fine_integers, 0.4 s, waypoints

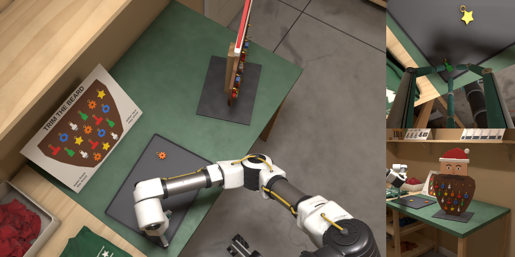R 422 106 50, -3 3 -100, -71 -71 0, 33, tips 0 -23 199, 20 11 199, -19 11 199. Base. Camera 195 87 1415, 31 -22 -93, -66 -75 -3
42163,10642,5016,-28867,11973,530,3272,0,-2286,19919,1999,1144,19939,-1948,1103,19890,0,0,0

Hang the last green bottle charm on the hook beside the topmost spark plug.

42108,11460,4600,-29035,12114,-16,3275,0,-2279,19916,1996,1133,19944,-1938,1114,19886,-6,-18,2
